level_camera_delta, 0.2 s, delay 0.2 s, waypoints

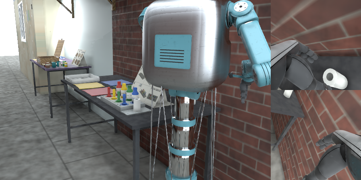R 596 352 1331, 0 100 0, 40 0 91, 96, tips 15 -12 123, 21 106 124, 4 106 125. L 445 385 1859, 0 100 -1, -28 -1 -96, 75, tips 15 -2 125, 21 -91 126, 4 -92 126. Base. Camera 532, 0 22 98, 100 0 0

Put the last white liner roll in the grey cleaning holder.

R500524500500501500500 L500525500501499499501t500500500i500500500m500500500 B500500500
